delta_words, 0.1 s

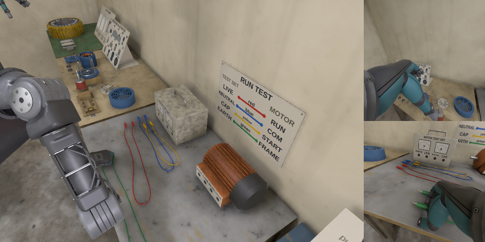R -374 844 694, -19 91 38, 88 -1 47, 10, tips 18 29 105, 18 64 107, 6 43 74, -10 40 66. L -750 280 1121, 51 86 7, -24 22 -95, 96, tips 15 12 123, 21 -106 124, 4 -106 125, -13 -107 122. Base. Camera 840, 0 65 76, 100 0 0

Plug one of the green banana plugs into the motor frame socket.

R right 1 down 4 away 1 tipaway 0 close 8t500507499i501493498m500500497r500500497 L up 1 B500500500
